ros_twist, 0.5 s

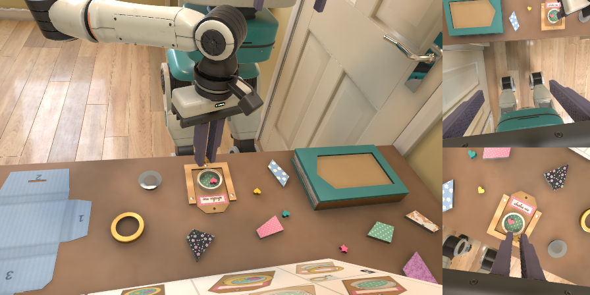R 497 -177 73, 0 0 -100, 23 -97 0, 15. L 319 20 310, 0 0 -100, 0 -100 0, 128. Camera 869 -306 509, -64 28 -71, 26 96 13

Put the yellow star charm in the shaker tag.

right_twist: {linear: {x: 0.028, y: 0.006, z: -0.070}, angular: {x: 0.00, y: 0.00, z: 0.00}}
right_gripper: {position: 0.012}
left_twist: {linear: {x: 0.000, y: 0.000, z: 0.000}, angular: {x: 0.00, y: 0.00, z: 0.00}}
left_gripper: {position: 0.128}
